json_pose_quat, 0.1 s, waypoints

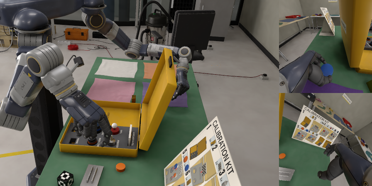R 481 -470 293, 0 0 -100, 100 0 0, 62, tips 15 8 125, 23 85 125, 6 85 125, -10 40 66, -22 39 60. L 525 202 82, -39 -41 -82, -72 70 -1, 27, tips 15 -17 124, 15 -74 125, 6 -45 63, -10 -42 56, -22 -42 51. Base. Camera 801 -965 771, -31 81 -50, 92 39 6
{"right": {"position": [0.481, -0.470, 0.293], "rotation": [0.000, -0.707, -0.707, 0.000], "gripper": 0.062, "thumb": [0.015, 0.008, 0.125], "index": [0.023, 0.085, 0.125], "middle": [0.006, 0.085, 0.125], "ring": [-0.010, 0.040, 0.066], "little": [-0.022, 0.039, 0.060]}, "left": {"position": [0.525, 0.202, 0.082], "rotation": [0.273, 0.370, -0.880, 0.120], "gripper": 0.027, "thumb": [0.015, -0.017, 0.124], "index": [0.015, -0.074, 0.125], "middle": [0.006, -0.045, 0.063], "ring": [-0.010, -0.042, 0.056], "little": [-0.022, -0.042, 0.051]}, "base": [0.000, 0.000, 0.000]}

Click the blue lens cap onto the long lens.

{"right": {"rotation": [0.000, -0.708, -0.707, -0.001], "thumb": [0.015, 0.009, 0.125]}, "left": {"position": [0.471, 0.243, 0.097], "rotation": [0.278, 0.365, -0.881, 0.114], "gripper": 0.012, "thumb": [0.016, -0.035, 0.121], "index": [0.017, -0.056, 0.121], "ring": [-0.010, -0.041, 0.057], "little": [-0.021, -0.040, 0.052]}}
